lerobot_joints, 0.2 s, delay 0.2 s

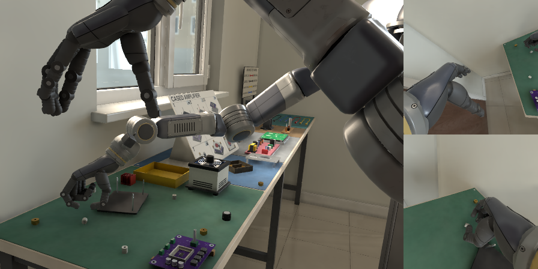R joints 13 55 -61 51 48 -42 23, 677 -15 31, 2 32 -95, 98 20 8, 12, tips 17 28 107, 18 66 108, 6 43 74, -10 40 66, -22 39 60. L joints 56 83 -51 95 65 -97 26, 528 303 327, 0 0 -100, -100 0 0, 96, tips 15 12 123, 21 -106 124, 4 -106 125, -13 -107 122, -28 -104 102. Torso joints 536. Base. Camera 403 720 386, 1 -98 -21, -100 -2 5
{"right_j1.pos": 13.0, "right_j2.pos": 55.2, "right_j3.pos": -61.2, "right_j4.pos": 51.3, "right_j5.pos": 47.9, "right_j6.pos": -42.0, "right_j7.pos": 23.3, "right_grip.pos": 12, "right_thumb_x.pos": 17.2, "right_thumb_y.pos": 27.9, "right_thumb_z.pos": 106.9, "right_index_x.pos": 17.5, "right_index_y.pos": 66.0, "right_index_z.pos": 107.5, "right_middle_x.pos": 6.1, "right_middle_y.pos": 43.1, "right_middle_z.pos": 74.0, "right_ring_x.pos": -9.8, "right_ring_y.pos": 39.9, "right_ring_z.pos": 66.2, "right_little_x.pos": -21.7, "right_little_y.pos": 38.7, "right_little_z.pos": 59.7, "left_j1.pos": 56.3, "left_j2.pos": 83.0, "left_j3.pos": -51.4, "left_j4.pos": 95.1, "left_j5.pos": 64.9, "left_j6.pos": -96.6, "left_j7.pos": 26.5, "left_grip.pos": 100, "left_thumb_x.pos": 15.1, "left_thumb_y.pos": 12.0, "left_thumb_z.pos": 123.1, "left_index_x.pos": 21.1, "left_index_y.pos": -105.7, "left_index_z.pos": 124.2, "left_middle_x.pos": 4.0, "left_middle_y.pos": -106.2, "left_middle_z.pos": 125.3, "left_ring_x.pos": -12.5, "left_ring_y.pos": -106.9, "left_ring_z.pos": 121.5, "left_little_x.pos": -28.1, "left_little_y.pos": -104.4, "left_little_z.pos": 102.2, "t1.pos": 536.3, "forward.pos": 0.0, "left.pos": 0.0, "turn_left.pos": 0.0}

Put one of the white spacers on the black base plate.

{"right_j1.pos": 12.5, "right_j2.pos": 54.9, "right_j3.pos": -62.3, "right_j4.pos": 48.5, "right_j5.pos": 51.2, "right_j6.pos": -38.6, "right_j7.pos": 20.8, "right_grip.pos": 12, "right_thumb_x.pos": 17.2, "right_thumb_y.pos": 28.0, "right_thumb_z.pos": 106.9, "right_index_x.pos": 17.5, "right_index_y.pos": 65.9, "right_index_z.pos": 107.4, "right_middle_x.pos": 6.0, "right_middle_y.pos": 43.2, "right_middle_z.pos": 74.2, "right_ring_x.pos": -9.8, "right_ring_y.pos": 39.9, "right_ring_z.pos": 66.3, "right_little_x.pos": -21.5, "right_little_y.pos": 38.6, "right_little_z.pos": 59.7, "left_j1.pos": 56.3, "left_j2.pos": 83.0, "left_j3.pos": -51.3, "left_j4.pos": 95.1, "left_j5.pos": 65.0, "left_j6.pos": -96.7, "left_j7.pos": 26.4, "left_grip.pos": 100, "left_thumb_x.pos": 15.1, "left_thumb_y.pos": 12.0, "left_thumb_z.pos": 123.1, "left_index_x.pos": 21.1, "left_index_y.pos": -105.7, "left_index_z.pos": 124.2, "left_middle_x.pos": 4.0, "left_middle_y.pos": -106.2, "left_middle_z.pos": 125.3, "left_ring_x.pos": -12.5, "left_ring_y.pos": -106.9, "left_ring_z.pos": 121.5, "left_little_x.pos": -28.1, "left_little_y.pos": -104.4, "left_little_z.pos": 102.2, "t1.pos": 536.2, "forward.pos": 0.0, "left.pos": 0.0, "turn_left.pos": 0.0}
